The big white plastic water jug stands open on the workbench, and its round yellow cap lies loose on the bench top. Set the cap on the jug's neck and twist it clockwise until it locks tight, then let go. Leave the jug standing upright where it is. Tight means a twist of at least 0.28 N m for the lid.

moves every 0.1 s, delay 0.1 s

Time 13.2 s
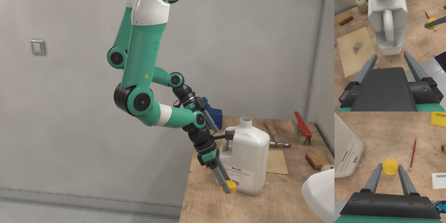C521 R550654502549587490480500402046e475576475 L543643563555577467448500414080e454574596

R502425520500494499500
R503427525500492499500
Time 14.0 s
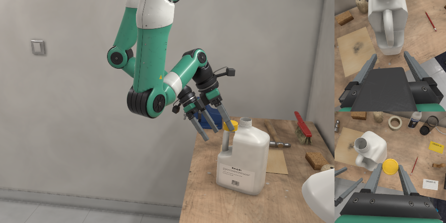C521 R553613527550586500501500400046e489580481 L543643563555577467449500414080e454574596

R505490551500490500500
R504496539500491500500
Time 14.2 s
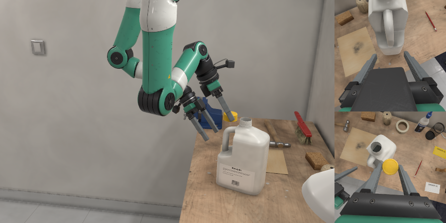C521 R554611535550586503506500400046e492580485 L543643563555577467449500414080e454574596

R502499524500492501500
R502500514501493501500
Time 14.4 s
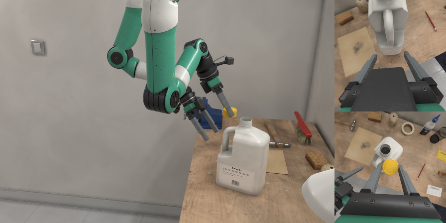C521 R554611541550586505511499401046e495580490 L543643563555577467449500414080e454574596

R501500506
hold
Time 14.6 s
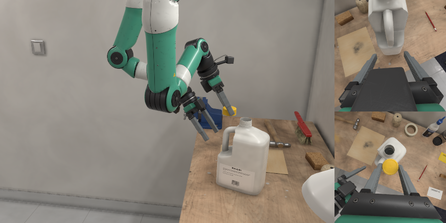C521 R554611543549587507515500401046e496580492 L543643563555577467449500414080e454574596

hold
hold
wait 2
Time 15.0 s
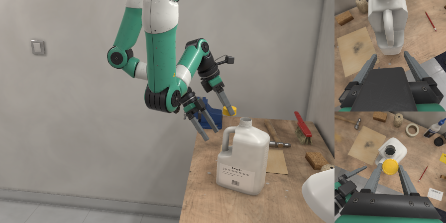C521 R554611543549587508516500401046e496580492 L543643563555577467449500414080e454574596

hold
R503502501500500498500 L500500500500500500486
R506504502500500496500
R511507503501500491500
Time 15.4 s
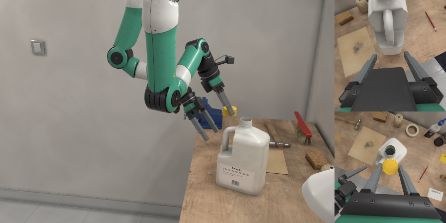C521 R555611544550586508516500401046e496580492 L543643563555577467449500414080e454574596

R515509504502500488500
R519510504503500484500
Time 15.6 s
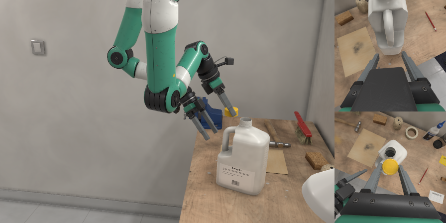C521 R557612544554584508516500401046e496580491 L543643563555577467449500414066e454574596

R521510505503500483500
R520509505502500484500
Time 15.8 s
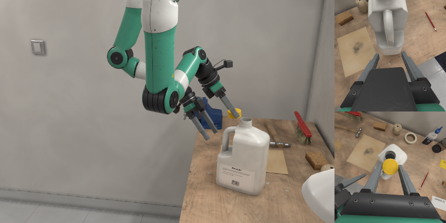C521 R561615545563577510515500401046e494580488 L543643563555577467449500414066e454574596

R519508504502499487500
R517506503 L501500499
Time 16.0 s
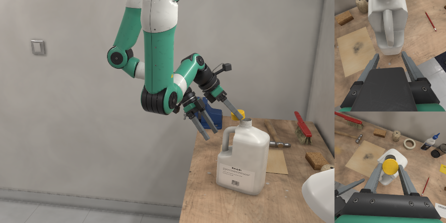C521 R563616546568572510515500401046e493580487 L543643563555577467449500414066e454574596

R515505502501500496500 L502500498
R512503502 L505501496
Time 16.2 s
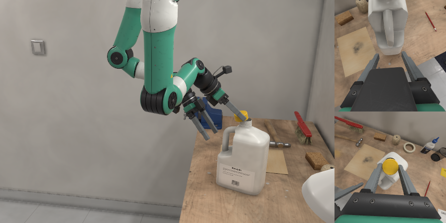C521 R567617546572569512516500401046e493580487 L543643563555577467449500414066e454574596

R510502502 L508501494500499500500
R508502501500500501500 L512502491
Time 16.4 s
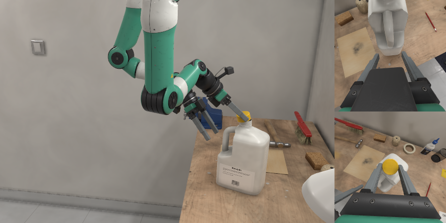C521 R568617547572568511516500401046e494580488 L544643563555577467449500414066e454574596

R506502501499500504500 L516503488
R504503501499500508500 L520504486500499500500
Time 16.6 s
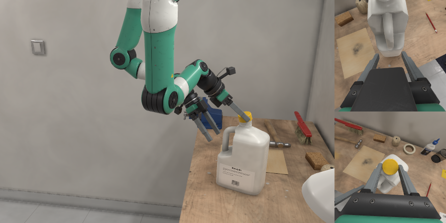C521 R570618547572569511516500401046e494580488 L546644561555577467449500414066e456575597

R503504501498500511500 L523505485
R503505500498500514500 L523505486500499500500
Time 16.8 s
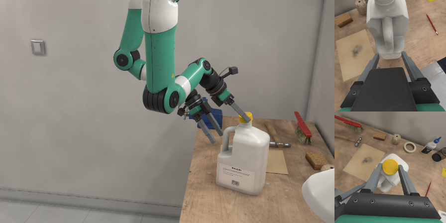C521 R570618547566574510516500401046e496580491 L550645558556577468450500414066e462577597

R502506500498500515500 L521505487500499500500
R501507500498500514500 L517504490500499500500
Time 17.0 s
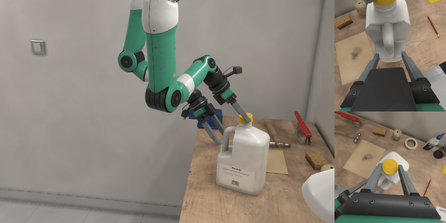C521 R570619547562578510516500401046e497580493 L553646556556577468450500413066e464577597

R501507500498500512500 L514503492
R500506500498500508500 L510502495
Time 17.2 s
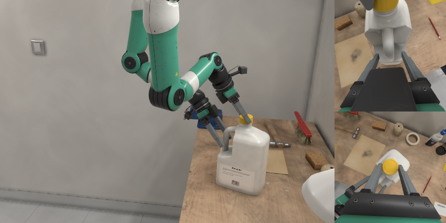C521 R570620547555583509516500401046e499580495 L556646554556577468451500413066e468578596

R500504500499500505500 L506502497
hold
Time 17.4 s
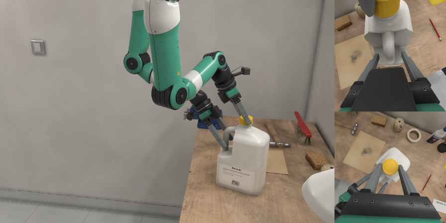C521 R570621547551586508516500401046e501580497 L558647554556577468451500413066e470579595

R500501500
hold
